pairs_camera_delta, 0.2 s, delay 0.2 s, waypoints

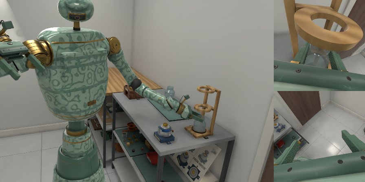R -360 -64 711, 70 72 3, -25 28 -93, 110. L 390 165 1299, 91 41 2, -14 34 -93, 49. Base. Camera 673, 5 -94 -34

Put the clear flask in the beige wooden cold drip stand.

R: position x=+0 y=+0 z=+0 | L: position x=-1 y=+5 z=+2 rotation rx=-0.6 ry=-0.3 rz=-0.3 grip=-10 | base forward=+0 left=+0 turn_left=+0.0
